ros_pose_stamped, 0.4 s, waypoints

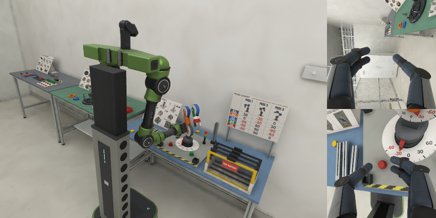R 437 -165 926, 52 26 -81, 7 -96 -26, 39, tips 0 -29 145, 12 27 146, -12 27 146. L 180 660 1176, 22 97 -7, -2 -7 -100, 49, tips 0 34 146, 12 -33 146, -12 -32 146. Base. Camera -854 -928 1842, 75 52 -41, 59 -80 6
right_pose: {position: {x: 0.4366, y: -0.1646, z: 0.9264}, orientation: {x: -0.952, y: 0.003, z: -0.273, w: 0.136}}
right_gripper: {position: 0.0386}
right_thumb: {thumb_x: 0.0000, thumb_y: -0.0286, thumb_z: 0.1454}
right_index: {index_x: 0.0115, index_y: 0.0273, index_z: 0.1465}
right_middle: {middle_x: -0.0115, middle_y: 0.0269, middle_z: 0.1465}
left_pose: {position: {x: 0.1797, y: 0.6604, z: 1.1756}, orientation: {x: -0.728, y: 0.082, z: -0.075, w: 0.677}}
left_gripper: {position: 0.0494}
left_thumb: {thumb_x: 0.0000, thumb_y: 0.0340, thumb_z: 0.1458}
left_index: {index_x: 0.0115, index_y: -0.0325, index_z: 0.1464}
left_middle: {middle_x: -0.0115, middle_y: -0.0325, middle_z: 0.1464}
base: {forward: 0.0000, left: 0.0000, turn_left: 0.000}

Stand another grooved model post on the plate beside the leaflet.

right_pose: {position: {x: 0.4444, y: -0.0530, z: 0.8908}, orientation: {x: -0.991, y: -0.005, z: -0.121, w: 0.062}}
right_thumb: {thumb_x: 0.0000, thumb_y: -0.0288, thumb_z: 0.1455}
right_index: {index_x: 0.0115, index_y: 0.0273, index_z: 0.1461}
right_middle: {middle_x: -0.0115, middle_y: 0.0272, middle_z: 0.1465}
left_pose: {position: {x: 0.1800, y: 0.6603, z: 1.1756}, orientation: {x: -0.728, y: 0.082, z: -0.075, w: 0.677}}
left_gripper: {position: 0.0492}
left_thumb: {thumb_x: 0.0000, thumb_y: 0.0338, thumb_z: 0.1454}
left_index: {index_x: 0.0115, index_y: -0.0328, index_z: 0.1464}
left_middle: {middle_x: -0.0115, middle_y: -0.0328, middle_z: 0.1465}
base: {forward: 0.0000, left: -0.0001, turn_left: 0.000}
